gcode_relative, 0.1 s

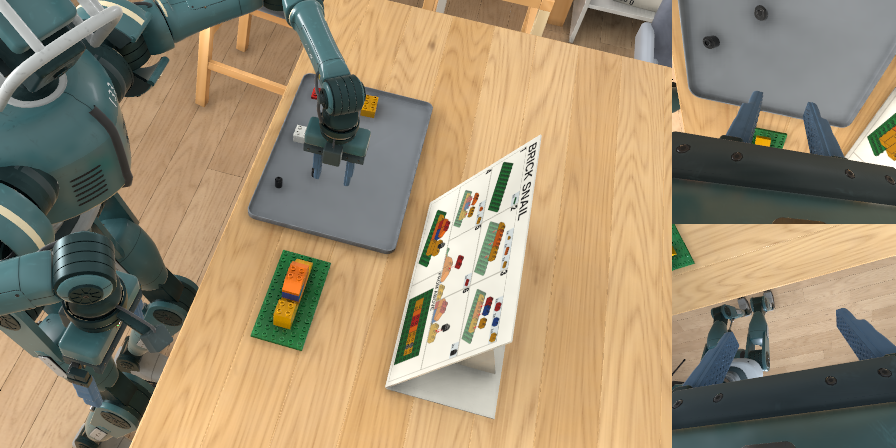R 325 -354 326, 0 0 -100, 0 -100 0, 110. L 469 199 112, 0 -1 -100, 100 4 0, 47. Base. Camera 645 -718 1241, -10 58 -81, 96 28 8

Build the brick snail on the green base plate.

T2 G91 G1 X0.5 Y22.7 Z-1.4 A0.1 B-0.1 C0.2 S46.8
